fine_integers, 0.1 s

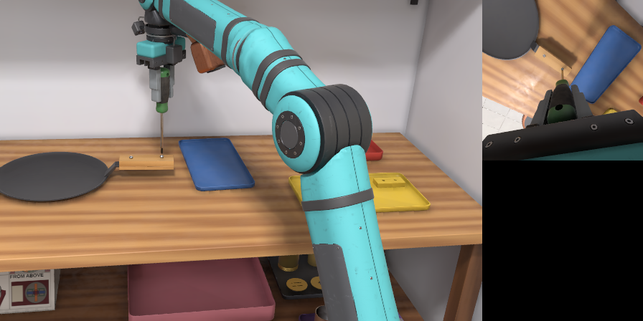R 712 474 207, -2 -2 -100, 87 -50 -1, 32. Camera -545 247 636, 91 3 -42, 6 -100 6
71239,47386,20695,27119,15692,-430,3165

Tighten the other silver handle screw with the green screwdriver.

71318,47412,20617,21395,22787,-399,2183
